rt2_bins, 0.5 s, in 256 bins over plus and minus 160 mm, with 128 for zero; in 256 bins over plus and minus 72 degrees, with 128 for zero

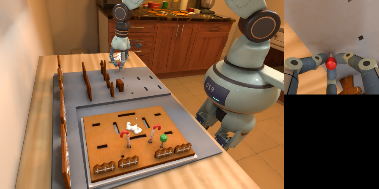R 463 -302 62, 2 -2 -100, 86 50 1, 16, tips 0 -17 146, 14 8 145, -14 8 146. Base. Camera 706 514 447, -36 -75 -55, -92 37 10

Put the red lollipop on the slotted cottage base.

0 129 133 158 128 128 128 252 128 128 128 128 128 128 128 128 128 128 128 128
